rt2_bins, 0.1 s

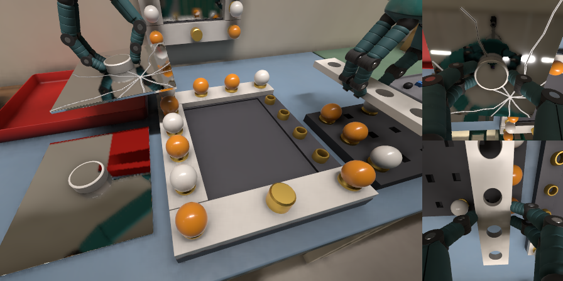R 415 -317 99, 0 0 -100, -11 99 -1, 41, tips 0 -28 145, 12 30 146, -12 30 146. L 532 98 118, 0 -6 -100, 10 -99 6, 39, tips 0 28 145, 12 -28 146, -12 -28 146. Base. Head -9 46. Camera 188 -13 242, 69 -11 -72, -16 -99 0

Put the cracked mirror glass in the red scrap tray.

0 128 128 128 128 128 128 202 128 128 128 128 128 128 128 128 128 138 144 127 129 128 128 206 128 128 128 128 128 128 128 128 128 128 128 128 128 128
